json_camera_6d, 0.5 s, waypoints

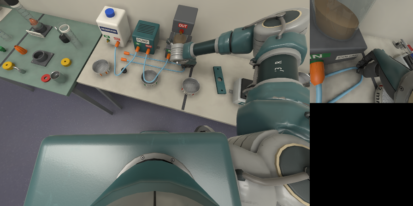R 192 -241 736, 0 27 96, 87 -48 13, 1, tips 16 37 126, 24 52 126, 6 54 126, -9 40 66, -21 39 60. Base. Camera 642, 0 -31 -95
{"arm": {"position": [0.192, -0.241, 0.736], "rotation": [-0.498, -0.833, 0.239, 0.867, -0.480, 0.134], "gripper": 0.001, "thumb": [0.016, 0.037, 0.126], "index": [0.024, 0.052, 0.126], "middle": [0.006, 0.054, 0.126], "ring": [-0.009, 0.040, 0.066], "little": [-0.021, 0.039, 0.060]}, "base": [0.000, 0.000, 0.000]}

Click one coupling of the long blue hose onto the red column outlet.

{"arm": {"position": [0.254, -0.222, 0.717], "rotation": [-0.524, -0.838, 0.151, 0.851, -0.511, 0.121], "gripper": 0.000, "thumb": [0.016, 0.056, 0.120], "index": [0.022, 0.046, 0.123], "middle": [0.006, 0.045, 0.122], "ring": [-0.010, 0.040, 0.061], "little": [-0.020, 0.040, 0.055]}, "base": [0.000, 0.000, 0.000]}
